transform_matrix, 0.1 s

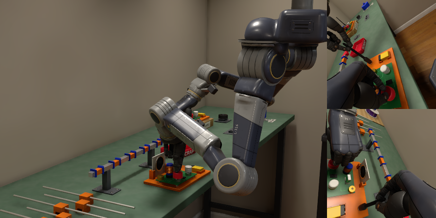R 439 -39 138, 0 0 -100, 69 72 0, 0, tips 12 38 124, 18 53 126, 6 45 70, -9 42 62, -22 40 57. L 368 114 67, 1 -1 -100, -19 98 -1, 0, tips 15 -37 124, 16 -55 125, 7 -44 74, -10 -41 66, -22 -39 60. Base. Camera -262 1385 533, 47 -86 -19, -88 -48 1
right matrix: -0.721 0.693 0.002 0.439 0.693 0.721 -0.002 -0.039 -0.003 -0.001 -1.000 0.138; gripper: 0.000; thumb: 0.012 0.038 0.124; index: 0.018 0.053 0.126; middle: 0.006 0.045 0.070; ring: -0.009 0.042 0.062; little: -0.022 0.040 0.057
left matrix: -0.981 -0.192 0.007 0.368 -0.192 0.981 -0.005 0.114 -0.006 -0.006 -1.000 0.067; gripper: 0.000; thumb: 0.015 -0.037 0.124; index: 0.016 -0.055 0.125; middle: 0.007 -0.044 0.074; ring: -0.010 -0.041 0.066; little: -0.022 -0.039 0.060
base: 0.000 0.000 0.000

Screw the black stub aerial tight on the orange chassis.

right matrix: -0.720 0.694 0.002 0.440 0.694 0.720 -0.004 -0.040 -0.004 -0.002 -1.000 0.138; thumb: 0.016 0.034 0.124; index: 0.015 0.058 0.126; middle: 0.006 0.045 0.069; ring: -0.009 0.042 0.063; little: -0.021 0.040 0.057
left matrix: -0.981 -0.192 0.000 0.368 -0.192 0.981 -0.004 0.115 0.001 -0.003 -1.000 0.054; gripper: 0.010; thumb: 0.016 -0.029 0.125; index: 0.014 -0.065 0.127; middle: 0.007 -0.043 0.074
